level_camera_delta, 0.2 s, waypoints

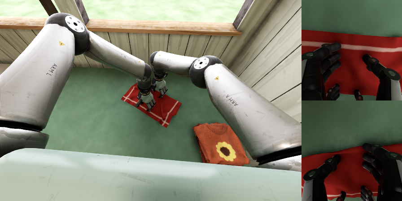R 51 684 505, 0 100 -1, 82 0 -58, 46, tips 0 -32 145, 23 31 147, 0 31 147, -23 30 147. L -33 681 397, 0 100 -1, -82 1 58, 46, tips 0 32 145, 23 -31 147, 0 -31 147, -23 -31 147. Base. Head 5 57. Camera 703, 0 84 54, 100 0 0

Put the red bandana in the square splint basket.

R499506499500499499501t500500500i500500500m500500500r500500500 L500506500500500500501t500500500i500500500m500500500r500500500 B500500500 E500499
